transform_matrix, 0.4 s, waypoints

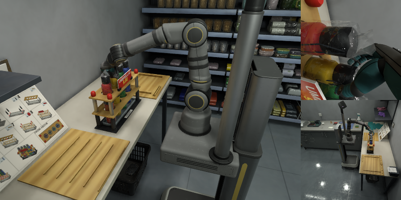R 503 -77 1125, 2 -66 -75, 100 -1 4, 49, tips 12 8 104, 17 69 105, 4 70 105. Base. Camera 15 769 1524, 27 -82 -51, -95 -31 -2
matrix: 0.034 0.999 0.021 0.503 0.754 -0.012 -0.656 -0.077 -0.656 0.038 -0.754 1.125; gripper: 0.049; thumb: 0.012 0.008 0.104; index: 0.017 0.069 0.105; middle: 0.004 0.070 0.105
base: 0.000 0.000 0.000

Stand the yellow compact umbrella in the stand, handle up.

matrix: 0.031 0.999 0.017 0.502 0.754 -0.012 -0.656 -0.077 -0.656 0.033 -0.754 1.122; gripper: 0.056; thumb: 0.012 0.004 0.104; index: 0.017 0.074 0.106; middle: 0.003 0.074 0.105
